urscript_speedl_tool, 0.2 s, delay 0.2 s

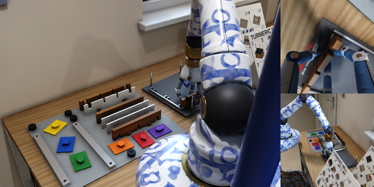R 199 618 931, 0 100 0, -62 0 78, 33, tips 0 -24 147, 21 13 147, -22 14 147. Base. Camera 662, 0 54 84, 100 -1 0

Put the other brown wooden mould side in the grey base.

speedl(in_tool([0.074, 0.076, -0.132, 0.00, 0.00, 0.00]), a=5)
rq_move(196)
set_thumb([0.000, 0.000, 0.000])
set_index([0.000, 0.000, 0.000])
set_middle([0.000, 0.000, 0.000])
set_base([0.000, 0.000, 0.00])
